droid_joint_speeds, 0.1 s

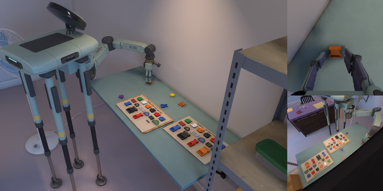R joints -23 102 86 104 77 91 -12, 649 -248 43, 0 0 -100, -94 -34 0, 56. Torso joints 557. Base. Camera -766 -1286 1042, 66 51 -55, 61 -79 0

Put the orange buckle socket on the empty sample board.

[0.00, -0.03, 0.03, 0.02, 0.03, -0.03, 0.00, 0.54, 0.000, 0.000, 0.000, 0.00]
